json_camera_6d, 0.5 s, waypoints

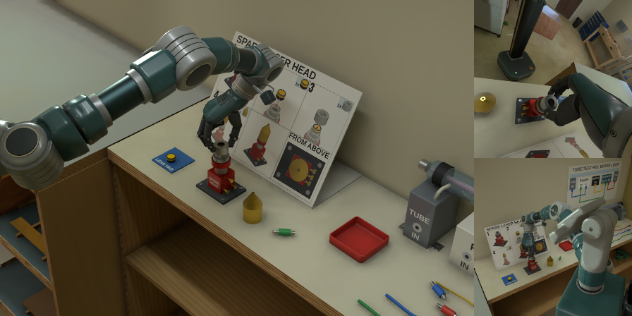R -38 -34 1875, -1 80 60, -97 15 -21, 28, tips 15 25 124, 24 68 126, 6 68 125, -10 43 56, -22 42 51. Base. Camera 1222, 1 -80 -59
{"arm": {"position": [-0.038, -0.034, 1.875], "rotation": [0.253, 0.580, -0.774, -0.967, 0.146, -0.207], "gripper": 0.028, "thumb": [0.015, 0.025, 0.124], "index": [0.024, 0.068, 0.126], "middle": [0.006, 0.068, 0.125], "ring": [-0.010, 0.043, 0.056], "little": [-0.022, 0.042, 0.051]}, "base": [0.000, 0.000, 0.000]}

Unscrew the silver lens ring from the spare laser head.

{"arm": {"position": [-0.037, -0.033, 1.876], "rotation": [-0.193, 0.588, -0.785, -0.981, -0.119, 0.153], "gripper": 0.040, "thumb": [0.015, 0.018, 0.124], "index": [0.024, 0.076, 0.125], "middle": [0.006, 0.075, 0.125], "ring": [-0.010, 0.044, 0.057], "little": [-0.022, 0.040, 0.052]}, "base": [0.000, 0.000, 0.000]}
